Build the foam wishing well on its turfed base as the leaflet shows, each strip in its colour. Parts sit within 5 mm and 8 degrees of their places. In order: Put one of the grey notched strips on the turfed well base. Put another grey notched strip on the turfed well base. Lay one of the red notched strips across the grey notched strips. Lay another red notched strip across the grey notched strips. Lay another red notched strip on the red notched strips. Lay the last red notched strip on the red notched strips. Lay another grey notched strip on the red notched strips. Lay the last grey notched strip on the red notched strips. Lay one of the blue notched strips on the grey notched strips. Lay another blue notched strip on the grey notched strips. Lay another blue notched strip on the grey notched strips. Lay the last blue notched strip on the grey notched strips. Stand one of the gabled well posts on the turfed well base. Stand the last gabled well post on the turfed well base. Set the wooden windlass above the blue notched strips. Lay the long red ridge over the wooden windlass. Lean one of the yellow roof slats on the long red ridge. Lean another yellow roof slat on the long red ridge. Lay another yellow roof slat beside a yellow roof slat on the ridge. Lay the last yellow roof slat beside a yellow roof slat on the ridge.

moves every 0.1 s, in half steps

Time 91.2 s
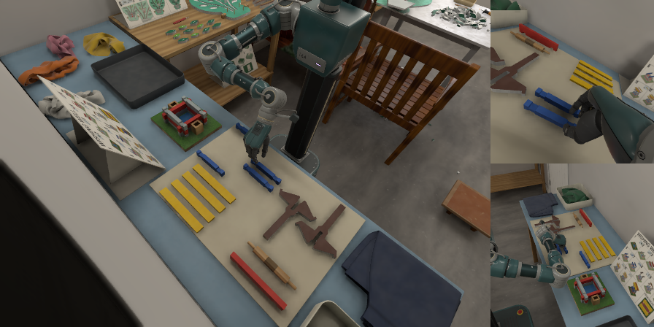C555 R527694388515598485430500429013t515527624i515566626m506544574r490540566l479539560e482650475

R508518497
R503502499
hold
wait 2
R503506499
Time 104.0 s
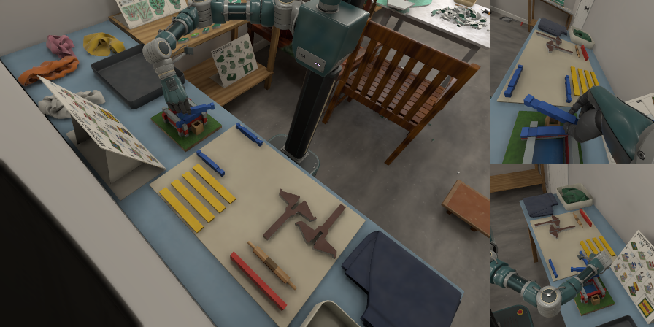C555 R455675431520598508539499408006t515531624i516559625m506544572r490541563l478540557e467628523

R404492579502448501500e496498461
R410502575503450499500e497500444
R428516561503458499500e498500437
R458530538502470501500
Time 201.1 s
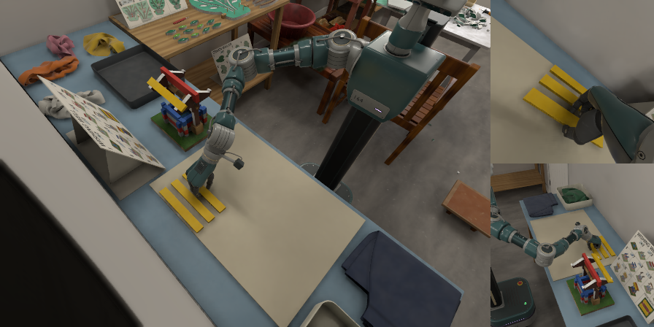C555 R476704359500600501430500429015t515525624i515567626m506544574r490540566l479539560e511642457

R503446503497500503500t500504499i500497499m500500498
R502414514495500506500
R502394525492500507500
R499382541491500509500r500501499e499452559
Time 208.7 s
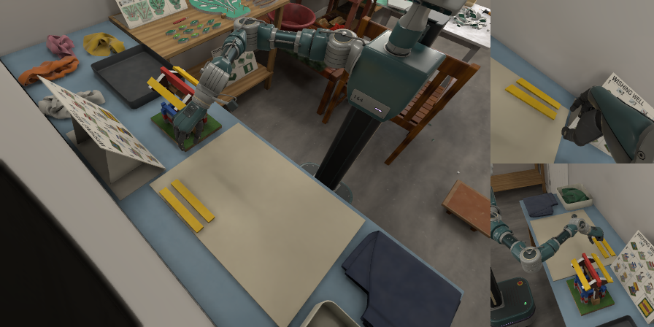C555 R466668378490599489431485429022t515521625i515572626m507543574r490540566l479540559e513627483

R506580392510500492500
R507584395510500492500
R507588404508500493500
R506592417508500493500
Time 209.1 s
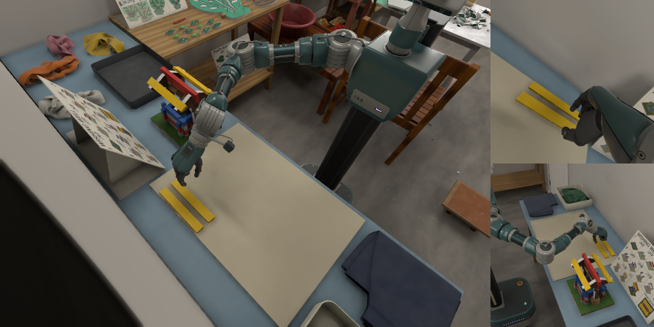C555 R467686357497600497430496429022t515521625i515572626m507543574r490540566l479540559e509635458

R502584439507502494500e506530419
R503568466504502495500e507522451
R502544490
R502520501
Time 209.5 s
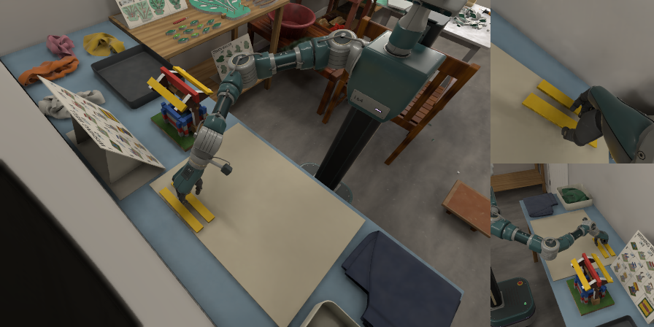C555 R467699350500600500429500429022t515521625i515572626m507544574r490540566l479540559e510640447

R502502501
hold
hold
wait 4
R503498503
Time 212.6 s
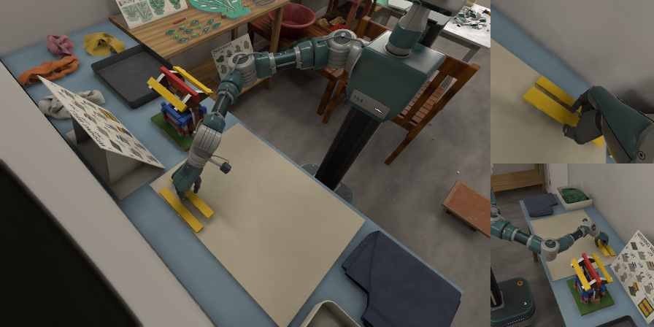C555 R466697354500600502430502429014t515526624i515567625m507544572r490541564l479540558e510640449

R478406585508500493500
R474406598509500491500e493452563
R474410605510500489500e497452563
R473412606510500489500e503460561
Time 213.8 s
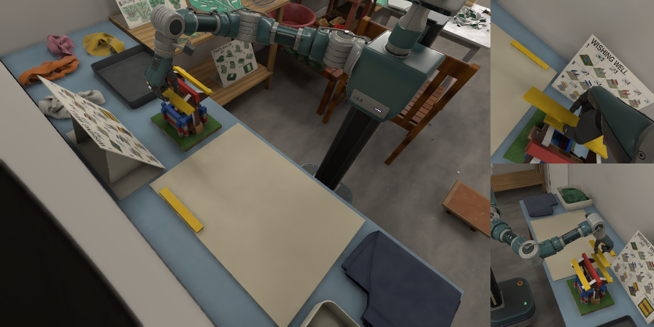C555 R448646422520596520433529432014t515526624i515567625m507544572r490541564l479540558e512618481

R475470597508500493500
R485502561506500496500
R494518528
R500512509503500499500
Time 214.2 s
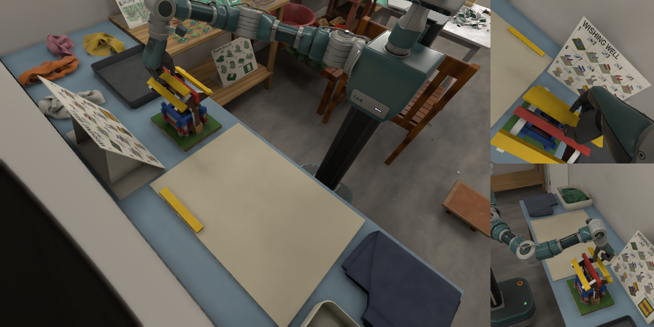C555 R444644437524594524434534433014t515526624i515567625m507544572r490541564l479540558e513617483

R504502502
hold
hold
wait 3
R504504500
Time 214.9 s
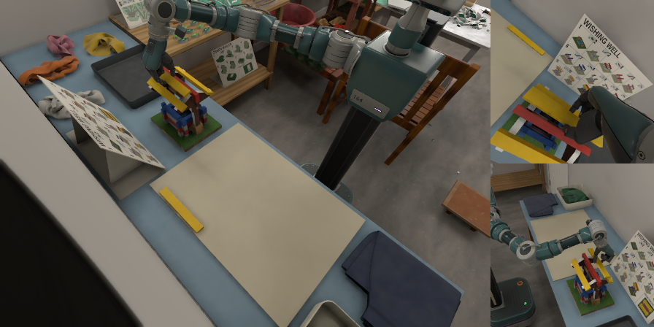C555 R444645437524594525434535433014t515526624i515567625m507544572r490541564l479540558e513617483

R504510500498500499500
R504520502
R504526502
R504524500
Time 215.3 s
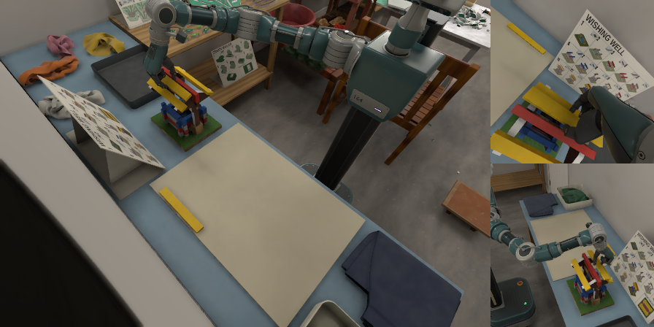C555 R444650438525594524434534433014t515526624i515567625m507544572r490541564l479540558e513618484

R503518499
R503510499
R504506500
R504504500
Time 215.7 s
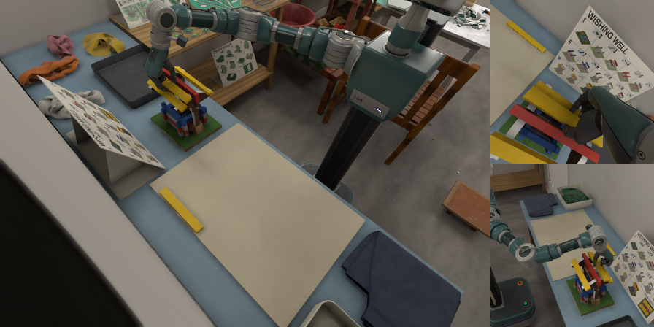C555 R444652437525594524434534433014t515526624i515567625m507544572r490541564l479540558e514619485

hold
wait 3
Rt500501500i500499500
R503498499t500501500i500500501
R501500498t500499500i500501500
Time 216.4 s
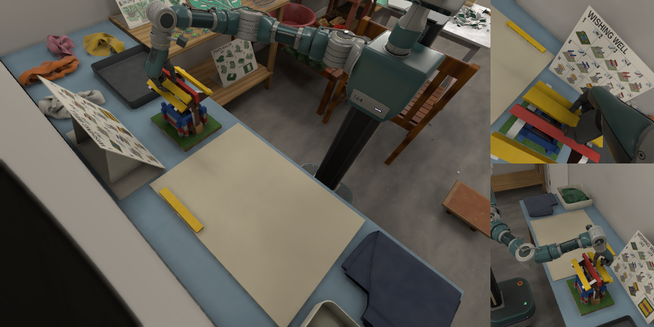C555 R444652437525594524434534433015t515526624i515568626m507544572r490541564l479540558e514620485

Rt500498500i500502500
R503500499t500497500i500502499
Ri500502500
hold
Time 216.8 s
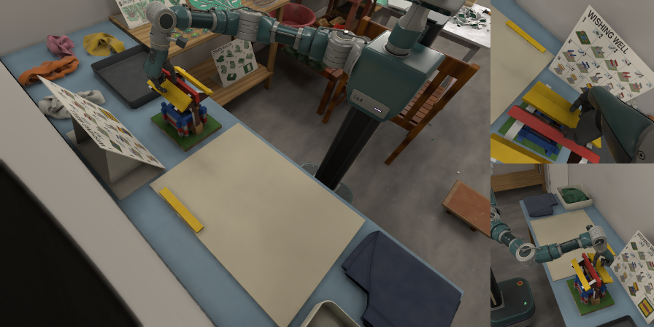C555 R444653437525594524434534433019t515523625i515570625m507544572r490541564l479540558e513620484

Rm500500501r500500501l500500501
Rm500500502
Rr500500502
R503494497
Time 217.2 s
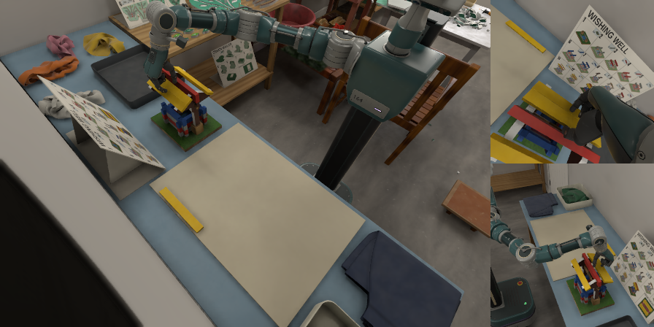C555 R444653437525594524434534433019t515523624i515571626m507543574r490541566l479540559e513620484

R503476484499500502500e494488484
R503462464497500503500e493482477
R510480425496500505500
R520512390492500507500r500499500
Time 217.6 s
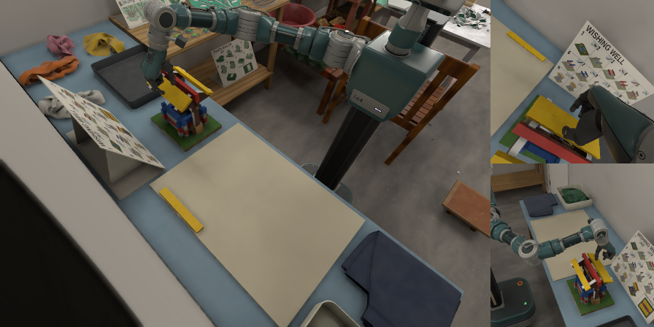C555 R444649426522595522434531432019t515523624i515571626m507544574r490541566l479540559e512617480

R526536373491500509500
R527546374491502509500
R527554374491502509500
R527558376489500510500
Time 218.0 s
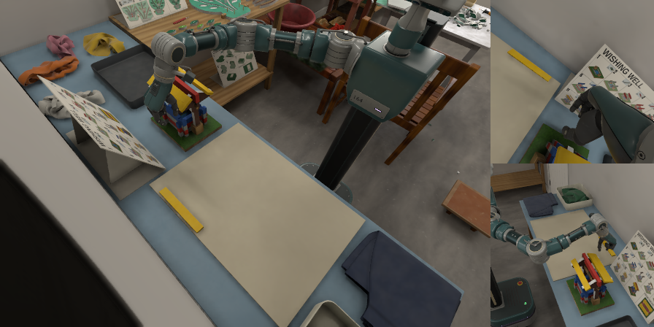C555 R449659398516597516431522431019t515523624i515571626m507544574r491540566l479540559e510622471

R526560378489500510500
R525560379491500509500e493524435
R525564379491500509500e495522429
R524566381489500510500
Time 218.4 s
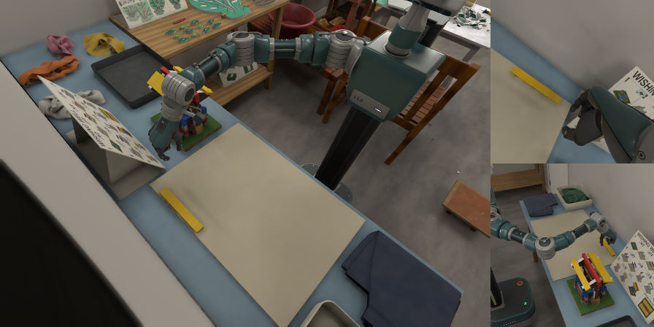C555 R453673372509599509430513429019t515523624i515571626m507544574r491540566l479540559e508627458

R523570383489500510500
R523574387490500511500
R523578394490500511500
R519580407491502509500
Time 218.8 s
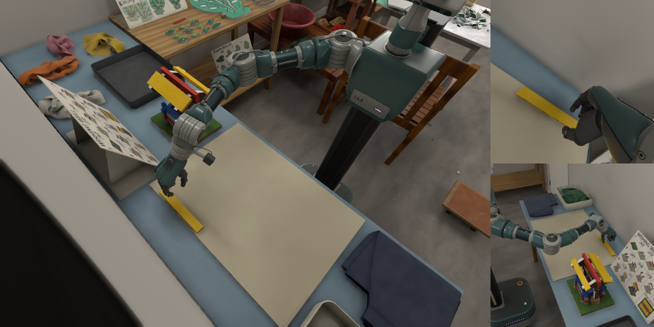C555 R457689348503600502430504429019t515523624i515571626m507544574r491540566l479540559e510635441

R513572438494502508500
R507556470496500505500
R503530495
hold
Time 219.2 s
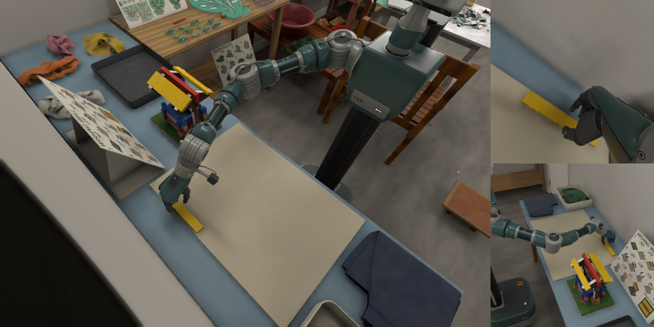C555 R458699342500600500430500429019t515523624i515571626m507544574r491540566l479540559e513641433

R502498501
hold
hold
hold
R503504499t501498500i500502500
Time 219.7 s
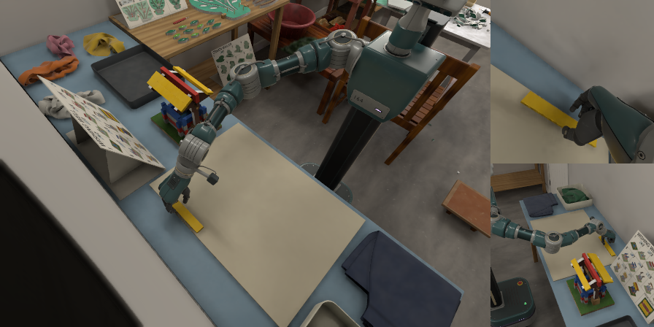C555 R458699342500600500430500429019t515523624i515571626m507544574r491540566l479540559e513641433

R503512497501500503500
R505518498t500499500
R504518500
R502514501
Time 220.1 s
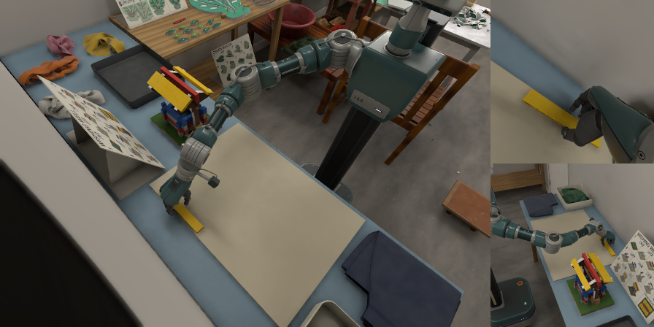C555 R458703342499600500430500429022t515521624i515572626m507544574r491540566l479540559e513643432

R502510501
hold
hold
R504498500
hold
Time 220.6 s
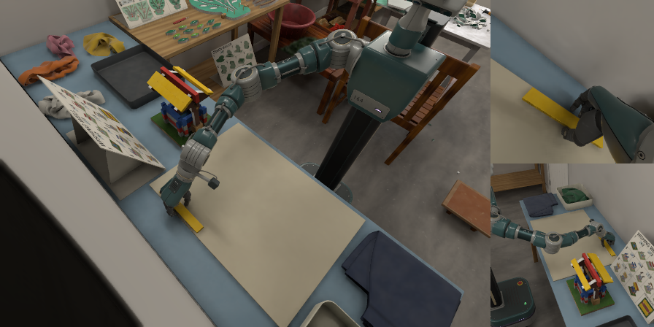C555 R458704342499600500430500429022t515521624i515572626m507544574r491540566l479540559e514643432

Rt500504500i500497500
Rt500506500i500494500
hold
Rt500505500i500494500
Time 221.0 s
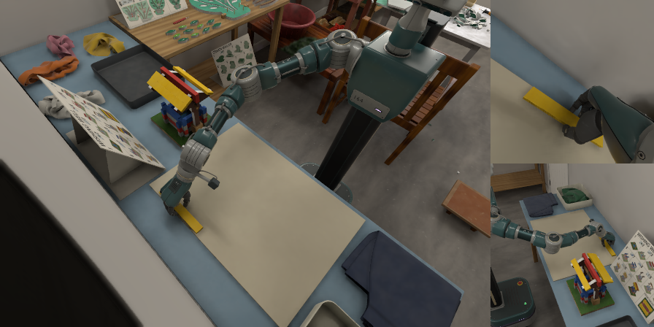C555 R458704342499600500430500429015t515526625i515568626m507544574r491540566l479540559e514643432

Rt500502499i500497499
Rm500500499r500501499
R502494501m500500498r500501498l500500499
R503474503e495486502
R503446508497500501500e488474516
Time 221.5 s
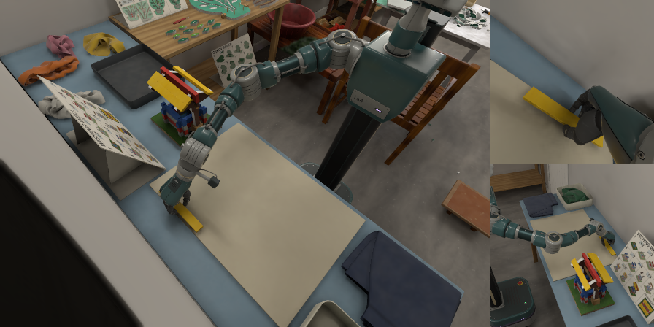C555 R458701342499600500430500429015t515526624i515567625m507544572r491541564l478540558e513642433

R503418528496500505500e481466546
R504402553495500506500e479464574
R504398577493502506500e481462597
R504402592493500506500
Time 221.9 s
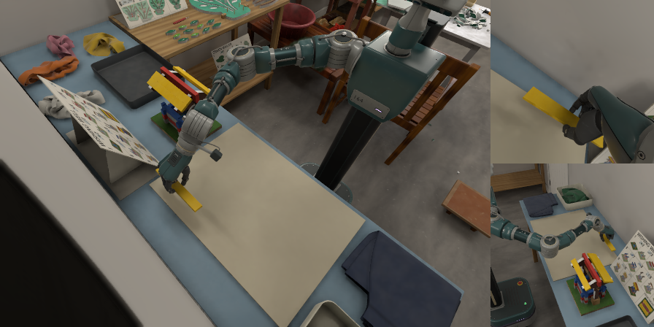C555 R458681354495600495429493429015t515526624i515567625m507544572r491541564l478540558e509634448

R503412603493500506500
R505418608492500507500
R504426614492500507500
R503430618495500506500
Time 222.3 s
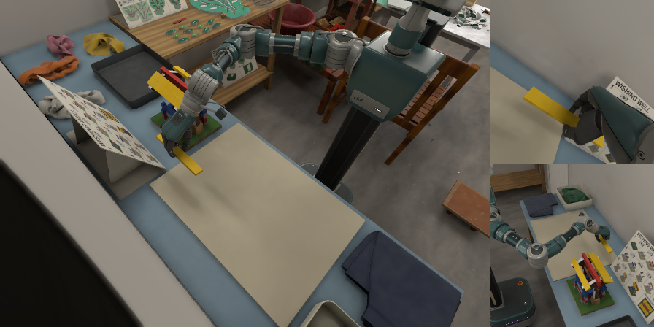C555 R458665377489599490430485430015t515526624i515567625m507544572r491541564l478540558e510629473

R504434621495500506500
R504438621493500506500
R505442623493500506500
R504446625493500506500
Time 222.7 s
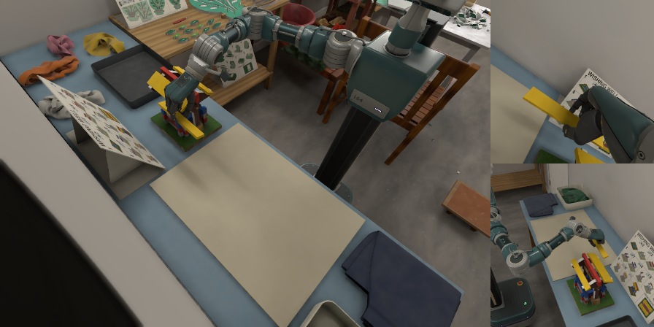C555 R458652402484598485431478431015t515526624i515567625m507544572r491541564l478540558e519623496

R504450625493500506500
R503452627492500507500
R503458627494500508500
R503462627495500506500e577480571
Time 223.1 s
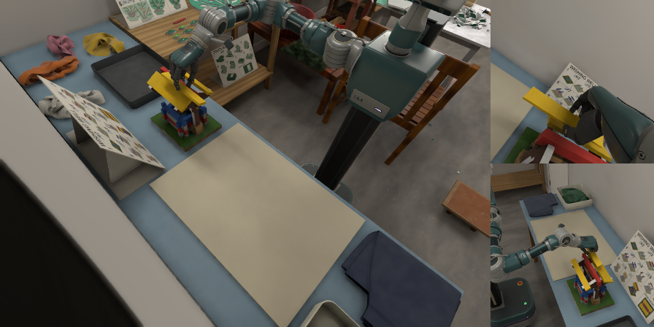C555 R458643429479596480432471433015t515526624i515567625m507544572r491541564l478540558e535617516

R504472625493500506500e579492563
R504486616493500506500e573496551
R502510582496500505500
R502526543
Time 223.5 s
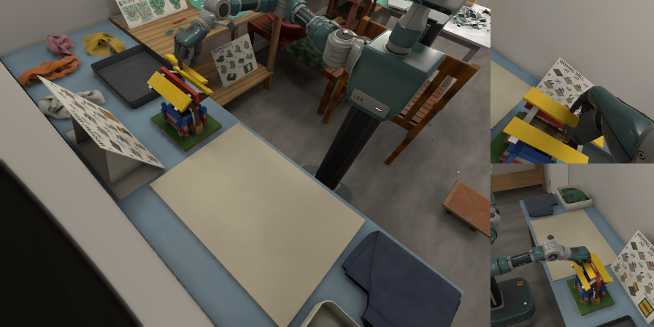C555 R458642450475594476433466434015t515526624i515567625m507544572r491541564l478540558e550616527

R500522513
R502508501500500500500
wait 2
R503498499
hold
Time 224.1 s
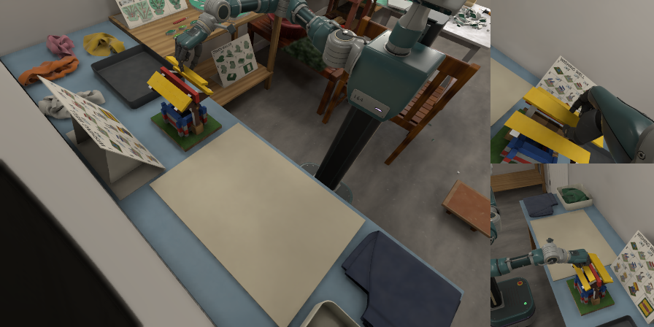C555 R458644451476594476433466434015t515526624i515567625m507544572r491541564l478540558e551616528

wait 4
R503500497
hold
R503498497
hold
hold
R501504498500498500500
R498512499
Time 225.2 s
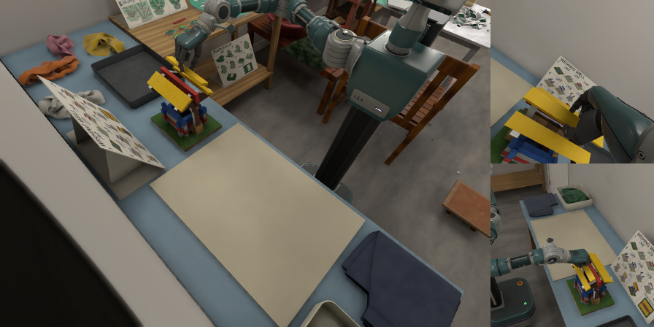C555 R458644451476594476434466433015t515526624i515567625m507544572r491541564l478540558e551616528

R498524499501498498500
R501534498
R501530498
R503520499
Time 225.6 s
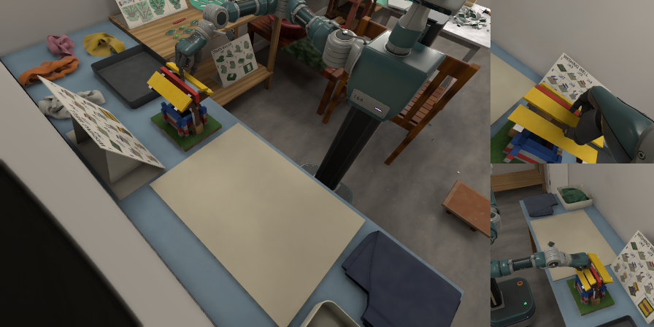C555 R458651451477594476434466433015t515526624i515567625m507544572r491541564l478540558e550616527

R503512499
R504508500
hold
R503500499
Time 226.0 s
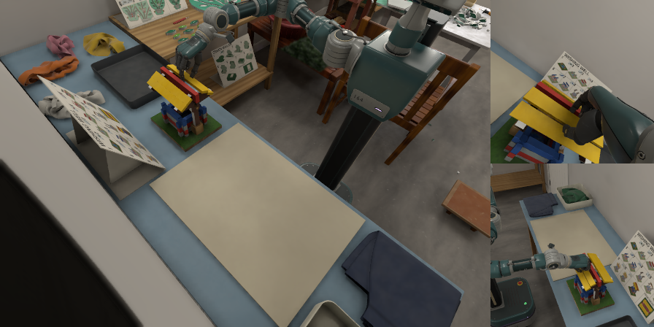C555 R458653451477594476434466433015t515526624i515567625m507544572r491541564l478540558e551616527

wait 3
Rt500501500i500499500
R504498500t500501500i500499500
R504500500t500499500i500501500
R504500500t500498500i500502500
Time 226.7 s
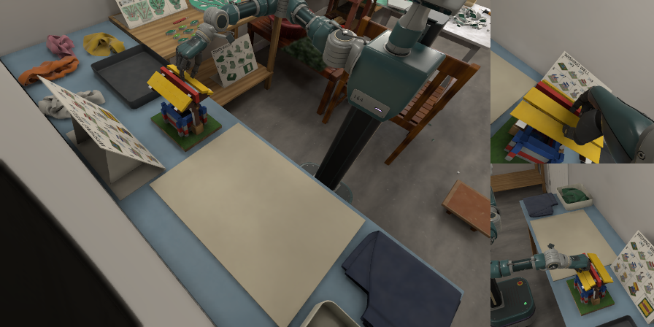C555 R458653451477594476434466433016t515525624i515568625m507544572r491541564l478540558e551616527

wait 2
Ri500501500m500500501r500500501l500500501
Rt500499500i500501500m500500502
Ri500501500
Rr500500501
R503496499
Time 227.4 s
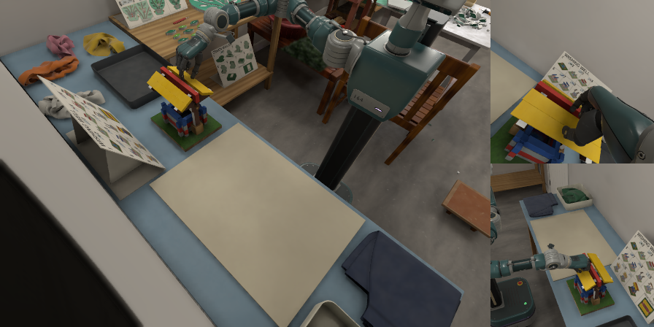C555 R458653451477594476434466433019t515523624i515570625m507544574r491541565l478540559e551616528

R505490503m499500500
R507482503
R509472504
R510470507
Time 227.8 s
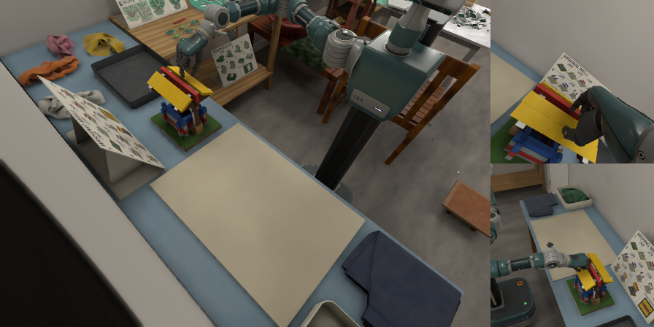C555 R459650452477594476434466433019t515523624i515571625m506544574r491541566l478540559e552615528

R509480504
hold
hold
hold
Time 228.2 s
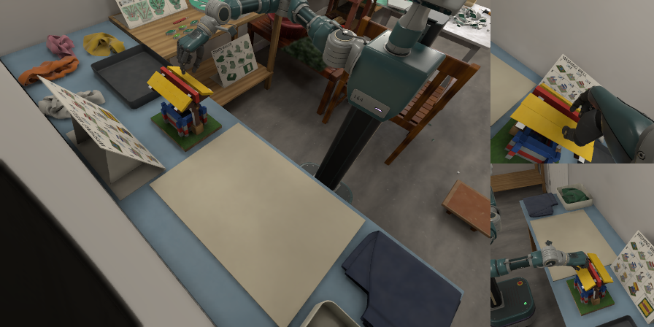C555 R460647452477594476434466433019t515523624i515571625m506544574r491541566l478540559e553615529

R502476501t501494500i500506500
R506454505503500499500t501488500i500512500
R522440519509500495500t500484500i500516500
R539444536514500489500t500483500i500516500
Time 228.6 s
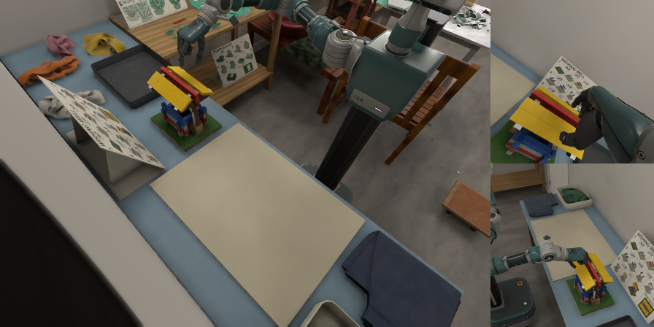C555 R462638456479596480433471432040t515509624i515585626m506544574r491541566l478540559e553615529

R552454549516500483500t500483500i500516500
R558468555520500481500t500484500i500516499
R561476559523500480500t500487499i500512498
R558480555520500481500e521492507
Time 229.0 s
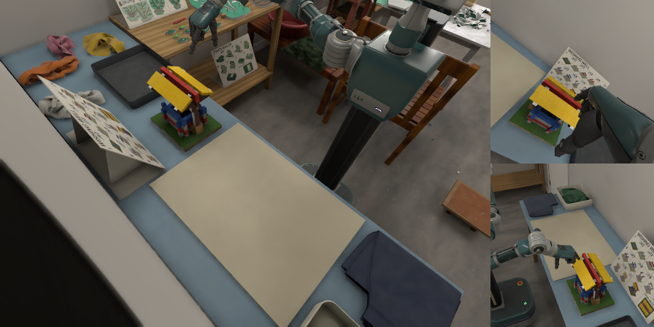C555 R475632468492599493430490429070t515489623i515605624m506544574r491541566l478540559e558612531

R546482543516500483500e511498505
R532488530512500488500e507498503
R516494514e505496503
hold
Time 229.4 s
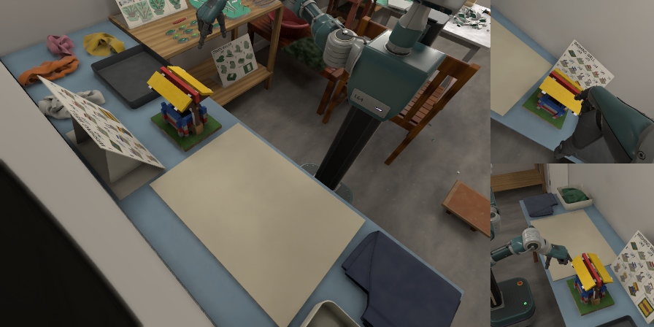C555 R480630474499600500430499429072t515488623i515606624m506544574r491541566l478540559e561611532

hold
hold
hold
hold
